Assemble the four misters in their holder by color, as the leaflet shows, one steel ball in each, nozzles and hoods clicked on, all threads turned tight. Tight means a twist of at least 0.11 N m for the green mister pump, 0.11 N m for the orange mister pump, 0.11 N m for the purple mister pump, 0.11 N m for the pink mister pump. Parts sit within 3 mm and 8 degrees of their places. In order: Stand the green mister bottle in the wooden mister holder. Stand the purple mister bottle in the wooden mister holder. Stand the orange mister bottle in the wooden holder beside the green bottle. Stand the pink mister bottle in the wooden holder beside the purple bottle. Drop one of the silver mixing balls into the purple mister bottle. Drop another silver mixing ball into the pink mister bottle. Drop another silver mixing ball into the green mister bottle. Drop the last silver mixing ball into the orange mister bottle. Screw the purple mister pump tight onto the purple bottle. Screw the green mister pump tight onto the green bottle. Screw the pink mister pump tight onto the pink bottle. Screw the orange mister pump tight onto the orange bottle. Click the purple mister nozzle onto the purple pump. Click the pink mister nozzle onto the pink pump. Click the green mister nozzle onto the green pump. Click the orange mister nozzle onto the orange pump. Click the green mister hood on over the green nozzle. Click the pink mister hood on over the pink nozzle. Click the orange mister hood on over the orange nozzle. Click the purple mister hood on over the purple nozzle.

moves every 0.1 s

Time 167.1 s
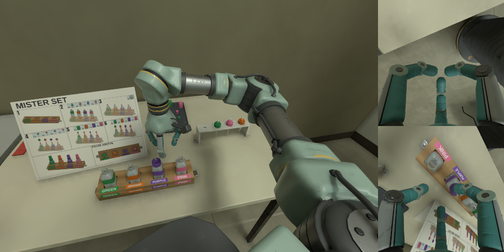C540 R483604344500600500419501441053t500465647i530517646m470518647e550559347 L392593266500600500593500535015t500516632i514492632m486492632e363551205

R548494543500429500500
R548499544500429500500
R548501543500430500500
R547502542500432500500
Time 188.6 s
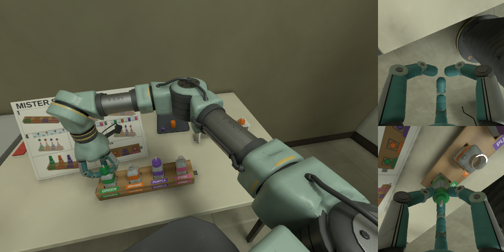C540 R432616327500600500530500405025t500479646i518510646m483510646e503555336 L392593266500600500594500535015t500516632i514492632m486492632e363551205

R502499499500574500500
R502499499500574500500
R502499499500574500500
R502499500500574500500
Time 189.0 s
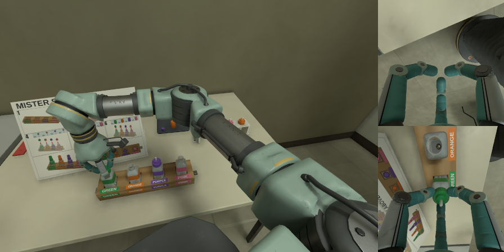C540 R433616327500600500450500413025t500479646i518510646m483510646e503560336 L392593266500600500594500535015t500516632i514492632m486492632e363551205

R501499500500574500500
R501499500500574500500
R501499499500574500500e494521495
R502499499500570500500
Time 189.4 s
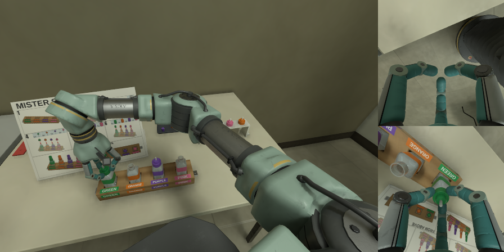C540 R432616327500600500403500478025t500479646i519507645m484513646e502565335 L392593266500600500593500535015t500516632i514492632m486492632e363551205

R502500499500551500500
R502499500500529500500i487500496m506488495
Ri486502496m505485495
hold
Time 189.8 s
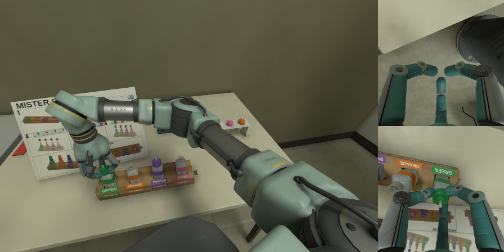C540 R432616327500600500401500512025t500479646i518507645m485515646e502569334 L392593266500600500593500535015t500516632i514492632m486492632e363551205

Ri487502496m504483495
hold
Rt500504498i494500498m504494498
Rt500501500i500499500m500501500
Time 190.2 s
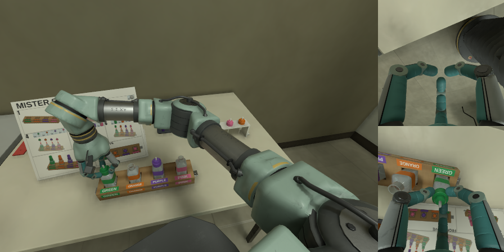C540 R432616327500600500401500513026t500478646i518508645m485515646e502569334 L392593266500600500593500535015t500516632i514492632m486492632e363551205

Rt500499500i502500500m499501500
Rt500497500i502501500m497501500
Rt500496500i503502500m496501500
Rt500492500i507505500m491502500
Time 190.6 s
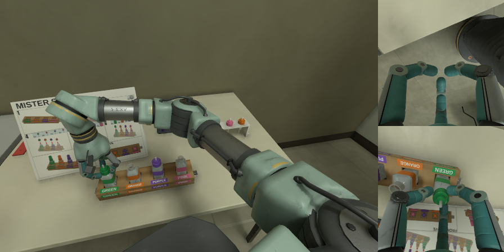C540 R433616327500600500401500513033t500475646i521509646m482517646e502569334 L392593266500600500594500535015t500516632i514492632m486492632e363551205

Rt500490501i510508501m488502501
Ri508507501m490501501
Rt500496500m494500500
hold
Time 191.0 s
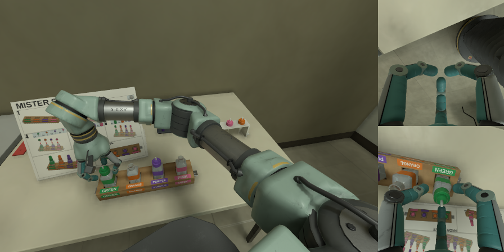C540 R433616327500600500401500513053t500466646i530516646m471518646e502569334 L392593266500600500593500535015t500516632i514492632m486492632e363551205

Rt500499500i501501500
hold
R502494499500497500500i500501500m499499500
R502486500500493500500
R509472504500482500500
R520458511500468500500
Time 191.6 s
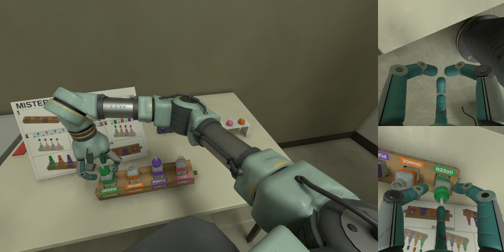C540 R433613327501600500400501506053t500465647i530517646m470517646e502566335 L392593266500600500593500535015t500516632i514492632m486492632e363551205

R537455521500456500500
R553464530500448500500
R565480537500445500500
R571493540499443500500
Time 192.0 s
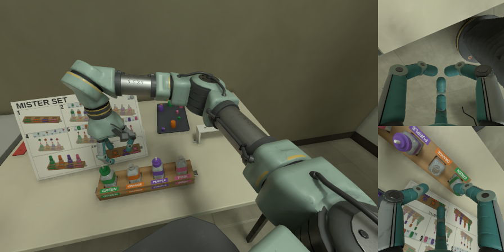C540 R447601335500600501411501455053t500465647i530517646m470517646e516554342 L392593266500600500594500535015t500516632i514492632m486492632e363551205

R573500542499443500500
R573502542500443499500
R573503542500443500500
R573503541500442500500
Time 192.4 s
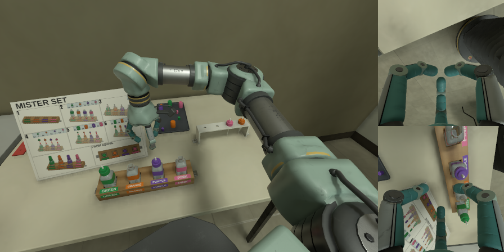C540 R470602349500600501455500411053t500465647i530517646m470517646e540550346 L392593266500600500593500535015t500516632i514492632m486492632e363551205

R573503541500442500500
R573503541500442500500
R572503542500443499500
R572503542500443499500
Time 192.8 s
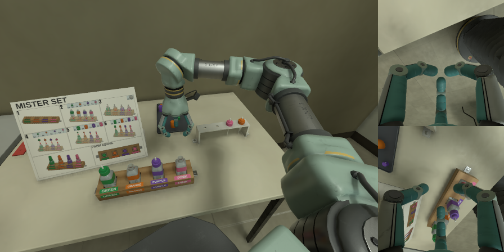C540 R493603363500600500518500402053t500465647i530517646m470517646e562546345 L392593266500600500593500535015t500516632i514492632m486492632e362551205

R572503542501442500500
R572503542501442500500
R573503542501442500500
R572503542500442500500
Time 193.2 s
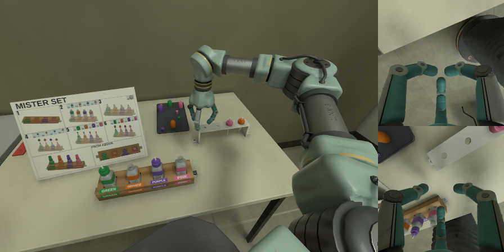C540 R516605377499600500573501432053t500465647i530517646m470517646e577545341 L392593266500600500593500535015t500516632i514492632m486492632e362551205

R570503539500445500500
R564503536500449500500
R557504532501454500500
R551505529501457499500
